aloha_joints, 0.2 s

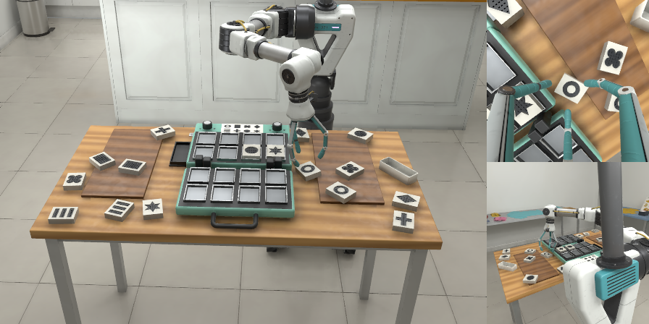R joints 111 26 -94 74 104 -86 23, 748 -103 65, -1 15 -99, 91 42 6, 77, tips 0 -45 200, 39 23 199, -39 23 200. Torso joints 200. Base. Camera 2240 -231 976, -85 -4 -53, -5 100 0
[1.938, 0.454, -1.641, 1.295, 1.815, -1.507, 0.401, 0.44, 0.000, -0.045, 0.200, 0.039, 0.023, 0.199, -0.039, 0.023, 0.200, 0.200, 0.000, 0.000, 0.000]

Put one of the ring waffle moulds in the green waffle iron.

[1.930, 0.460, -1.641, 1.302, 1.811, -1.496, 0.402, 0.45, 0.000, -0.045, 0.200, 0.039, 0.022, 0.199, -0.039, 0.023, 0.200, 0.200, 0.000, 0.000, 0.000]
